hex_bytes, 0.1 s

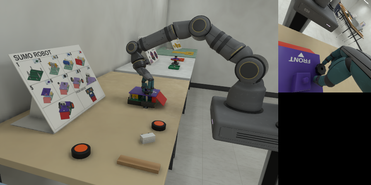R 52 300 911, 0 100 0, 57 0 -82, 22, tips 13 15 104, 13 64 106, 6 36 62. Base. Camera 378, 2 32 95, 100 -5 0

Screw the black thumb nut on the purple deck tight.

7FB8007FA8008007D1CA68018208008007DA800800800800800800800
